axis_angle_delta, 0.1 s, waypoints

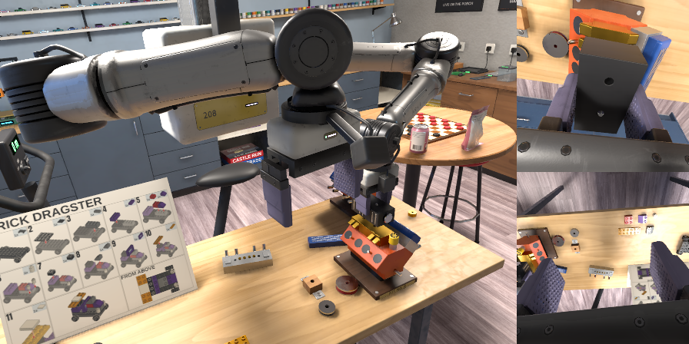R 603 -148 432, 0 0 -100, 0 -100 0, 94. L 399 196 194, -1 0 -100, 11 99 -1, 49. Base. Camera 889 -380 645, -79 43 -43, 51 85 -8

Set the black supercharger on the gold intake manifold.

right position: 0.0 0.0 0.0
left position: 0.0 0.0 -1.3; rotation: 0.55 -0.77 0.32 0.6; gripper: 3.9
base: 0.0 0.0 0.0
